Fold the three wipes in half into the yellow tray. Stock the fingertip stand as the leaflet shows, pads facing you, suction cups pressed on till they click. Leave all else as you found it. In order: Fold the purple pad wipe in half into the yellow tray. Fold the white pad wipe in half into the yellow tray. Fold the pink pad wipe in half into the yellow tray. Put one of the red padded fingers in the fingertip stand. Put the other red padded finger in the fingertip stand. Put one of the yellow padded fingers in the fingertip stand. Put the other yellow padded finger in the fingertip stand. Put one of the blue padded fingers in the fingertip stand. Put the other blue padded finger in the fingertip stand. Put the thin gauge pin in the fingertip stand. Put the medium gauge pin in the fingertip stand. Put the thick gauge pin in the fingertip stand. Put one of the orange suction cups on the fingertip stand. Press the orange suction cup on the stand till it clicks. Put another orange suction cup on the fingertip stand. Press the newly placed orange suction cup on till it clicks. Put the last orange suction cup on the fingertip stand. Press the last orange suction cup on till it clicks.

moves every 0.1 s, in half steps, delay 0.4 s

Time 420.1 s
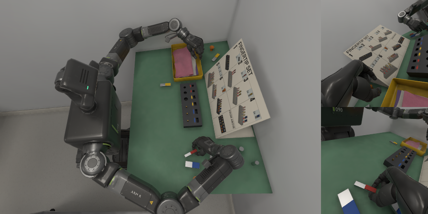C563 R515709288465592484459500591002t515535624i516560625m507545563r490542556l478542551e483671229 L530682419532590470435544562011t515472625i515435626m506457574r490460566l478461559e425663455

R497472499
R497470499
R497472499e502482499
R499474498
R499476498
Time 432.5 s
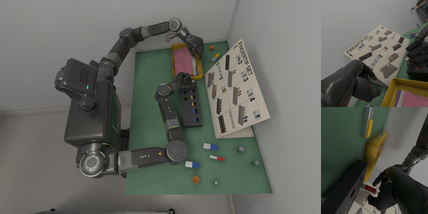C563 R518695384592538509491500600015t515526624i515568625m506544574r490540565l478540558e491673279 L530682419532590470435544562011t515472625i515435626m506457574r490460566l478461559e425663455

R476488495
R463478489501500502500
R459470478501502506500
R463462461500502512500
R472458449501504518500
R481458437502504522500
R487460431502504527500
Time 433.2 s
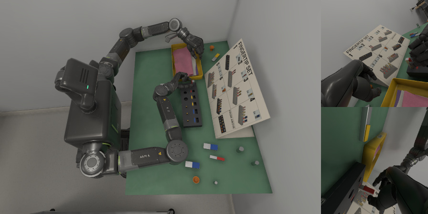C563 R514693383592539509490500600015t515526624i515568625m506544574r490540566l479539559e491673279 L530682419532590470435544562011t515472625i515435626m506457574r490460566l478461559e425663455

R494466427503504528500
R500472426503506528500
R505478422502506531500
R509482422501506532500
R511486421502506534500
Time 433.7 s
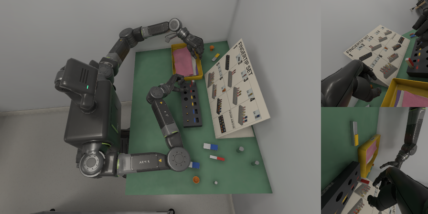C563 R508685371585552507493498600015t515526624i515568625m506544574r490540566l479539559e492669270 L530682419532590470435544562011t515472625i515435626m506457574r490460566l478461559e425663455

R512488423503506533500
R512490423503506533500
R512490423502506534500
R512490423502506534500
R513490420502506534500
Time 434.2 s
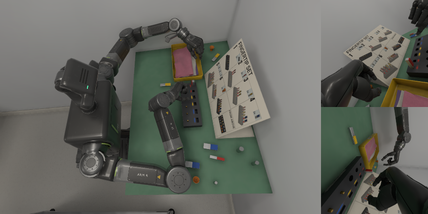C563 R509681353569572505498495600015t515526624i515568625m506544574r490540566l479539559e492667253 L530682419532590470435544562011t515472625i515435626m506457574r490460566l478461559e425663455

R513490420503506533500
R514490422503506533500
R517492423502506534500e474494445
R521496422502506534500
R525500425503506533500
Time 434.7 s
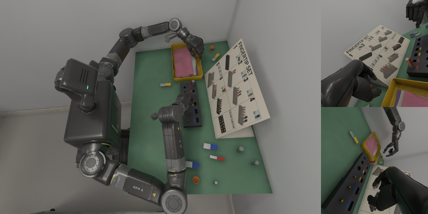C563 R511680335547588504505493600015t515526624i515568625m506544574r490540566l479539559e487666236 L530682419532590470435544562011t515472625i515435626m506457574r490460566l478461559e425663455

R529506424502506531500
R534512428501506530500
R539516433500504528500
R543520435502504527500
R544520437504504526500
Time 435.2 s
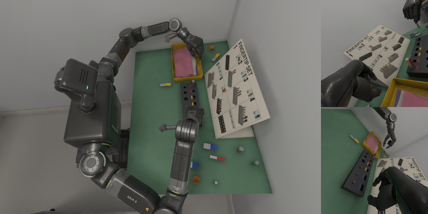C563 R515679317521598504511493599015t515526624i515568625m506544574r490540566l479539559e481666224 L530682419532590470435544562011t515472625i515435626m506457574r490460566l478461559e425663455

R544522437501506525500
R545522438501504525500
R546522440501504525500
R546522440503504524500
R542522442502504522500
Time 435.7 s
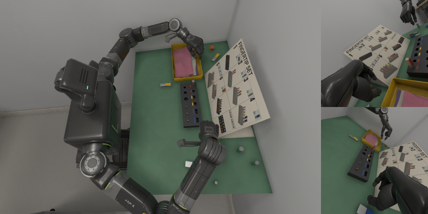C563 R524683301498600506517495598015t515526624i515568625m506544574r490540566l479539559e478668220 L530682419532590470435544562011t515472625i515435626m506457574r490460566l478461559e425663455

R539520444502504522500
R536520448501504521500
R534522456501504518500
R532524467500502512500
R527526479500502507500
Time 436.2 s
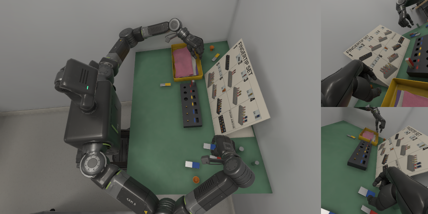C563 R534689287477597508521497598015t515526624i515568625m506544574r490540566l479539559e480669223 L530682419532590470435544562011t515472625i515435626m506457574r490460566l478461559e425663455

R522526489498500504500
R518526494
R515522498
R511518498
R506510499
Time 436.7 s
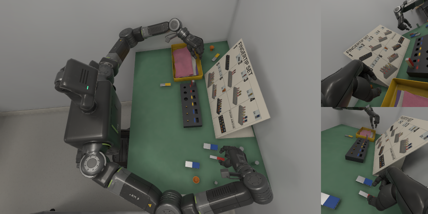C563 R542695277464593509524499597015t515526624i515568625m506544574r490540566l479539559e484667230 L530682419532590470435544562011t515472625i515435626m506457574r490460566l478461559e425663455

R503504498
hold
hold
hold
R497500499
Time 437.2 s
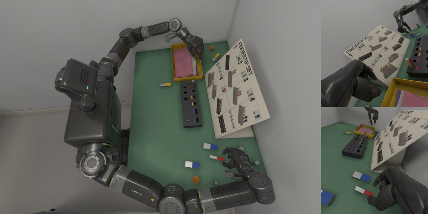C563 R546700277463593509524500597015t515526624i515568625m506544574r490540566l479539559e486667235 L530682419532590470435544562011t515472625i515435626m506457574r490460566l478461559e425663455

R496506498
R496510498
R496512498
R497510499
R497510499
R497510499
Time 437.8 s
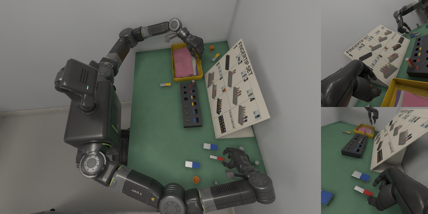C563 R547701277464593508523500597015t515526624i515568625m506544574r490540566l479539559e487667235 L530682419532590470435544562011t515472625i515435626m506457574r490460566l478461559e425663455

R496512498
R496512498502500499500e499500498
R498512497e499500498
R499510498
R499510498
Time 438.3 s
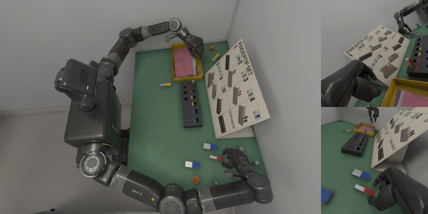C563 R546704277464593508524500597015t515526624i515568625m506544574r490540566l479539559e486669235 L530682419532590470435544562011t515472625i515435626m506457574r490460566l478461559e425663455

R497508499
R497508499
R497506499
R497504499
hold
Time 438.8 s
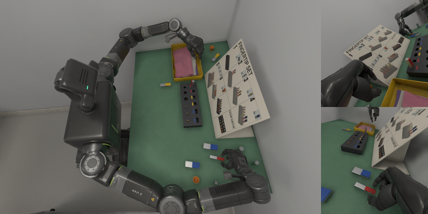C563 R546707277464593509523500597015t515526624i515568625m506544574r490540566l479539559e486670234 L530682419532590470435544562011t515472625i515435626m506457574r490460566l478461559e425663455

hold
hold
Rt500504500i500496500
hold
Rt500504500i500496500
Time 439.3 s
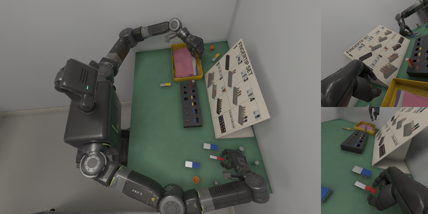C563 R546709277464593509524500597015t515526624i515568625m506544574r490540566l479539559e486671234 L530682419532590470435544562011t515472625i515435626m506457574r490460566l478461559e425663455

Rt500503500i500496500
Rt500503500i500496500
Rt500503500i500496500
Rt500503500i501496500
Rt500503500i501496500
Rt500499500i500499500
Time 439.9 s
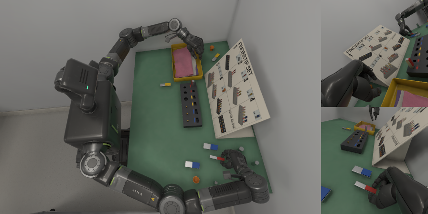C563 R546709277464593509524500597007t515531624i515563625m506544574r490540566l479539559e486671234 L530682419532590470435544562011t515472625i515435626m506457574r490460566l478461559e425663455

Rt501507498i501493497m500500499r500500499l500500499
Rt501514495i502486494m500500497r500500497l500500497
Rt502520493i503482493
Rm500500497r500500497l500500498
Rm500500497r500500497l500500498
Rm500500497l501501498
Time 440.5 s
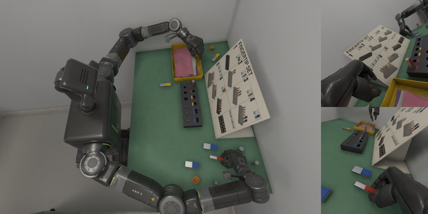C563 R546709277464593509524500597003t515533624i516558625m506544573r490540565l479540559e486671234 L530682419532590470435544562011t515472625i515435626m506457574r490460566l478461559e425663455

Rm500500497r500500497l501501498
hold
Rm500500497r499500497l500500498
hold
Rm500500497r500501498l500500498
hold
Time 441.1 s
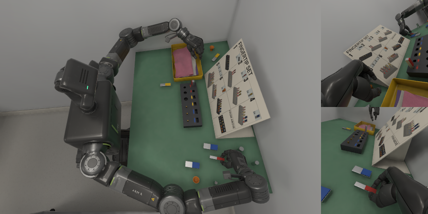C563 R546709277464593509524500597001t515534624i516558625m506544568r491540560l479541554e486671234 L530682419532590470435544562011t515472625i515435626m506457574r490460566l478461559e425663455

hold
R499482498m500501498r499501499l500501499
R496464498
R493448500501500497500
R486440504500500493500r500502500
R470440513498498485500
R455442522497498476500
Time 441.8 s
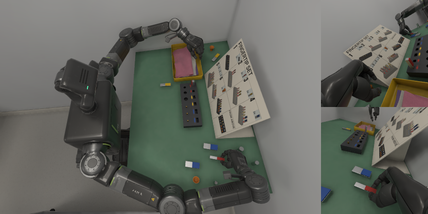C563 R546707277464593509524500597002t515534624i516558625m506545563r490541556l479541551e486671234 L530682419532590470435544562011t515472625i515435626m506457574r490460566l478461559e425663455

R442450528498496469500
R437450531498496466500e458498434
R437458535497496464500
R443460541497496464500
R450466549497496464500
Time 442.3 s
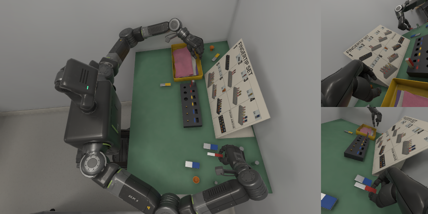C563 R541695280475597507522498597002t515535624i516558625m506545562r490543556l478542551e482669226 L530682419532590470435544562011t515472625i515435626m506457574r490460566l478461559e425663455

R457472553497496467500
R464478561497496467500
R469484565497496464500
R472486570497494464500
R473490572497494464500
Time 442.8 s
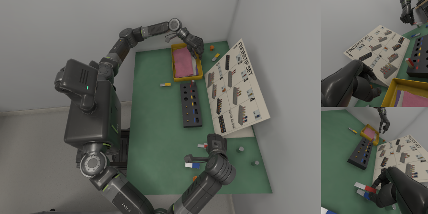C563 R528685290505600504518495598002t515535624i516558625m506545562r490543556l478542551e474668214 L530682419532590470435544562011t515472625i515435626m506457574r490460566l478461559e425664455

R477490574497496464500
R475492575497496464500
R476490573497496464500
R476492573497496464500
R476492573497496464500
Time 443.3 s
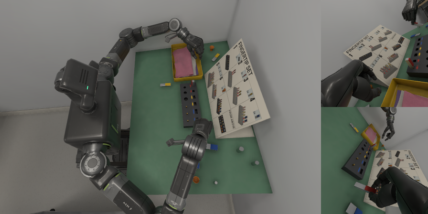C563 R523682306533594502512493599002t515535624i516558625m506545562r490543556l478542551e475668216 L530682419532590470435544562011t515472625i515435626m506457574r490460566l478461559e425664455

R476492573496496465500
R480494572497496467500
R483496573497496467500
R484500575498496469500e527504568
R489500574498496469500
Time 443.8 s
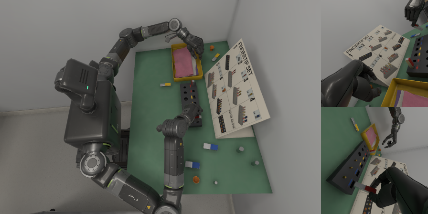C563 R518680324559580501507493599002t515535624i516558625m506545562r490543556l478542551e482669226 L530682419532590470435544562011t515472625i515435626m506457574r490460566l478461559e425664455

R493502574498496473500t504518493
R499506573497496476500
R502510573498498478500
R503510571498498478500
R503508568499498479500t501517494
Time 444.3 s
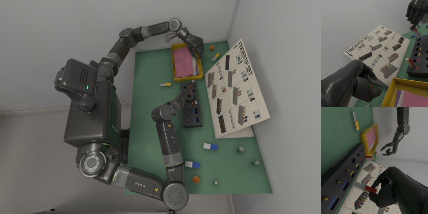C563 R516679343578562501502495600002t515535624i516558625m506545562r490543556l478542551e489670242 L530682419532590470435544562011t515472625i515435626m506457574r490460566l478461559e425663455

R503506563499496482500
R503508556500496484500
R502508550499498487500
R501510544499498487500
R499512538498498489500
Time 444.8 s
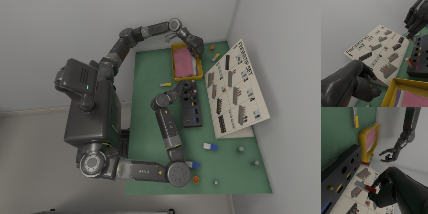C563 R517681360588548502500496600002t517535624i516558625m506545562r490543556l478542551e491673259 L530682419532590470435544562011t515472625i515435626m506457574r490460566l478461559e425663455

R500516528
R500518519501500497500
R497518511e497506511
R497516507
R499508503
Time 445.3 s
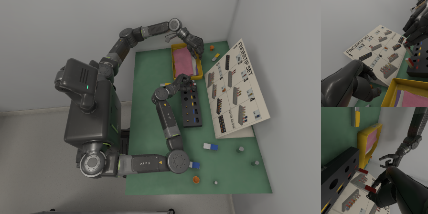C563 R518684372592538503498498600002t516535624i516558625m506545562r490543556l478542551e491676270 L530682419532590470435544562011t515472625i515435626m506457574r490460566l478461559e425663455

hold
hold
hold
hold
R496498498500498500500
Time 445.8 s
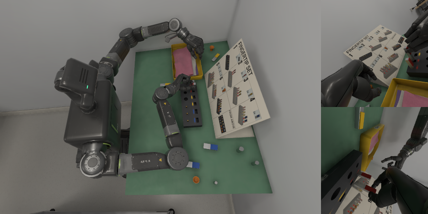C563 R518688375593538503498497600002t516535624i516558625m506545562r490543556l478542551e490677273 L530682419532590470435544562011t515472625i515435626m506457574r490460566l478461559e425663455

R496498498499496498500
R498500497496494498500
R497500495496492498500
R497500495496492498500
R497500495497492499500
R496500498497494499500
R496500498497494499500
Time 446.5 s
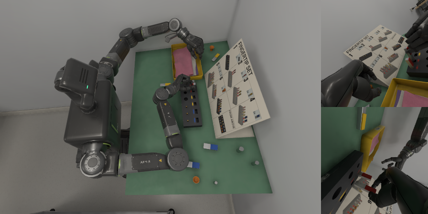C563 R518688375593537505495499600002t516535624i516558625m506545562r490543556l478542551e490677272 L530682419532590470435544562011t515472625i515435626m506457574r490460566l478461559e425663455

R496500498496494498500
R498498497497494499500
R500498496497496499500
R498498497
R498500497499498498500
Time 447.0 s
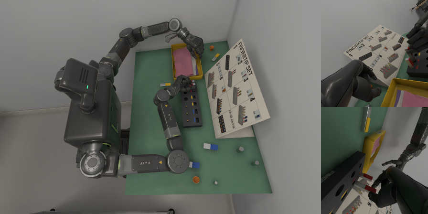C563 R517689375593536510489502599002t516535624i516558625m506545562r490543556l478542551e491676270 L530682419532590470435544562011t515472625i515435626m506457574r490460566l478461559e425663455

hold
Rt500517494
hold
hold
hold
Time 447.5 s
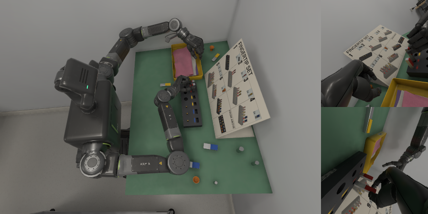C563 R518689374593536511486504599002t516535624i516558625m506545562r490543556l478542551e491675269 L530682419532590470435544562011t515472625i515435626m506457574r490460566l478461559e425663455

R497498499501502502500
R498498501502504503500
R498498501504506502500
hold
hold
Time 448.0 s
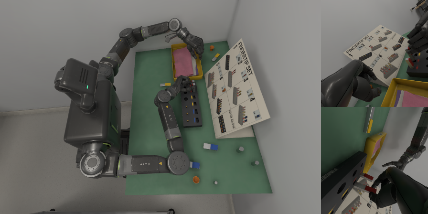C563 R518689374593535512486504599002t515535624i516558625m506545562r490543556l478542551e491676268 L530682419532590470435544562011t515472625i515435626m506457574r490460566l478461559e425663455

R498498497500500500500
R498500497
R498502497
R499502498
R499502498
hold
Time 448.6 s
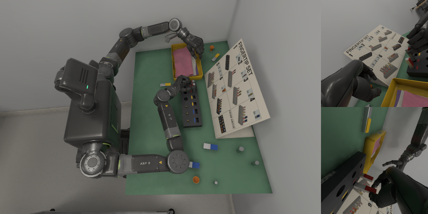C563 R517689375592537509489502599002t515535624i516558625m506545562r490543556l478542551e491677270 L530682419532590470435544562011t515472625i515435626m506457574r490460566l478461559e425663455

R496500498t503517494
R496502498
R498506497
R499508498
R499496498
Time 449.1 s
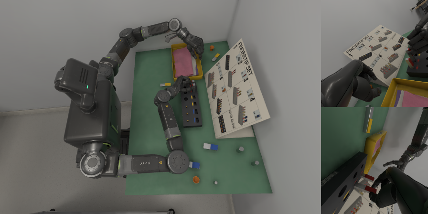C563 R518690375592537509489502599002t515535624i516558625m506545562r490543556l478542551e491677270 L530682419532590470435544562011t515472625i515435626m506457574r490460566l478461559e425663455

hold
R500496496
hold
hold
hold
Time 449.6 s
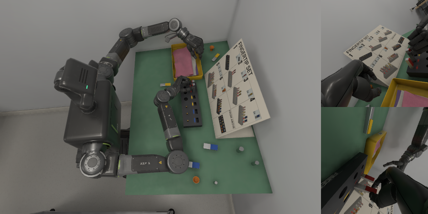C563 R517691375593537510489502599002t514535623i516558625m506545562r490543556l478542551e490678270 L529682419532590470435544562011t515472625i515435626m506457574r490460566l478461559e425663455

R499496498
R499492498
hold
hold
hold
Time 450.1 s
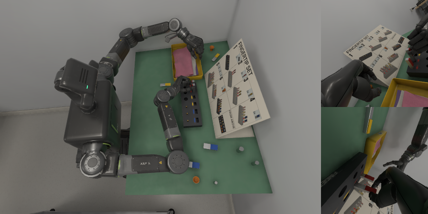C563 R517690375592537510489502599002t515535624i516558625m506545562r490543556l478542551e490677270 L530682419532590470435544562011t515472625i515435626m506457574r490460566l478461559e425663455

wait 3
R499496498503502501500
R499496498505502501500
R499498498507502500500
R499498498507502500500
hold
R499496498504502500500
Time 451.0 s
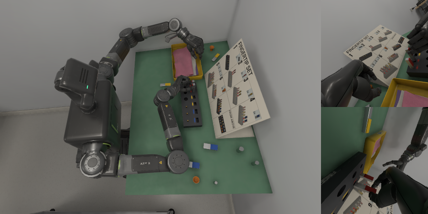C563 R517690375592537509489502599002t515535624i516558625m506545562r490543556l478542551e491677270 L530682419532590470435544562011t515472625i515435626m506457574r490460566l478461559e425663455

hold
R498498497503502501500
Rt504517494
hold
R499496498
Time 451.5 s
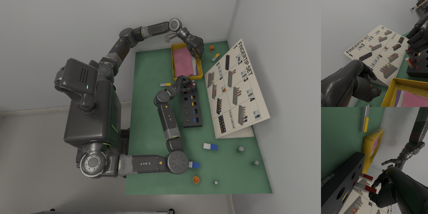C563 R518689375592537510491497600002t515535624i516558625m506545562r490543556l478542551e490679270 L530682419532590470435544562011t515472625i515435626m506457574r490460566l478461559e425663455

hold
hold
hold
hold
R498498497497498499500
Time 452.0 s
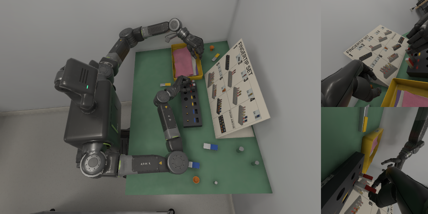C563 R518689375592537509492496600002t517535624i516558625m506545562r490543556l478542551e490680270 L530682419532590470435544562011t515472625i515435626m506457574r490460566l478461559e425663455

R498498497495498499500
R499498498493498497500
R499498498493498497500
R499498498493496500500
R498496497493496500500t501517494
hold
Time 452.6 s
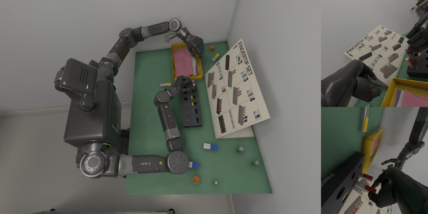C563 R518689375592537509491498600002t517535624i516558625m506545562r490543556l478542551e490679270 L530682419532590470435544562011t515472625i515435626m506457574r490460566l478461559e425663455

R497498499496498498500
R497498499
R497498499497500499500
R498496497498500501500
hold
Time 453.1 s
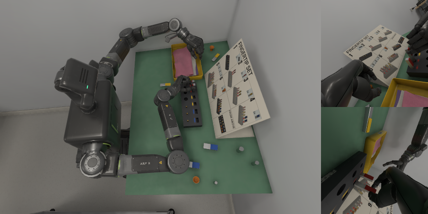C563 R518689375593537509489503599002t516535624i516558625m506545562r490543556l478542551e491676270 L530682419532590470435544562011t515472625i515435626m506457574r490460566l478461559e425663455

hold
hold
hold
hold
R497498499503502501500
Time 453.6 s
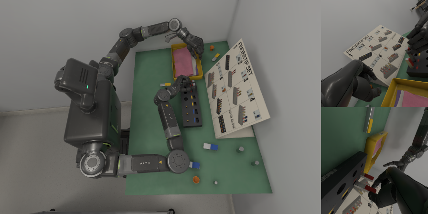C563 R518689375593537509488505599002t516535624i516558625m506545562r490543556l478542551e491676270 L530682419532590470435544562011t515472625i515435626m506457574r490460566l478461559e425663455

hold
R497498499504502500500
R499498498
hold
hold
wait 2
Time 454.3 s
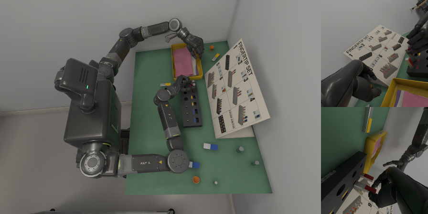C563 R518689375593537509489503599002t516535624i516558625m506545562r490543556l478542551e491676270 L530682419532590470435544562011t515472625i515435626m506457574r490460566l478461559e425663455

hold
R498498497
hold
R498500497
hold
R499500498
R499500498
hold
R498500497t500517494
hold
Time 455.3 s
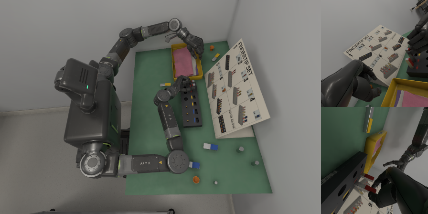C563 R518690375593536509489503599002t516535624i516558625m506545562r490543556l478542551e491677270 L530682419532590470435544562011t515472625i515435626m506457574r490460566l478461559e425663455

R499500498
R499502498
R499506498
R499498498
R498496497
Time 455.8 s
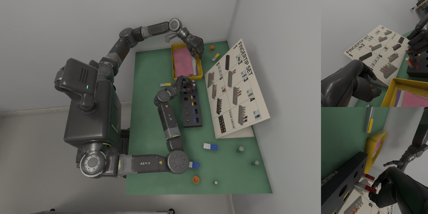C563 R518690375593536509489503599002t515535624i516558625m506545562r490543556l478542551e490677270 L530682419532590470435544562011t515472625i515435626m506457574r490460566l478461559e425663455

hold
hold
hold
hold
hold
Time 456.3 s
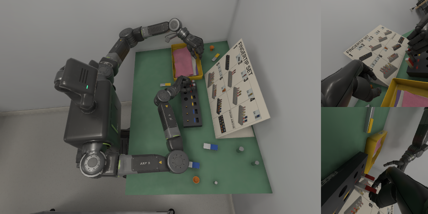C563 R518691375593537509489503599002t515535624i516558625m506545562r490543556l478542551e490678270 L530682419532590470435544562011t515472625i515435626m506457574r490460566l478461559e425663455

hold
R499500498
R499502498
hold
R498504497
R498506497
R498508497
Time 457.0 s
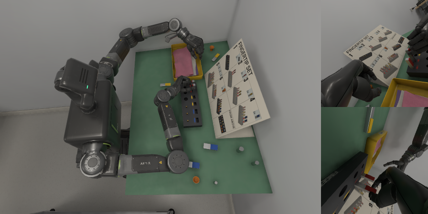C563 R518691375593536509489503599002t515535624i516558625m506545562r490543556l478542551e490678270 L530682419532590470435544562011t515472625i515435626m506457574r490460566l478461559e425663455

R499496498
R499488498
hold
hold
hold
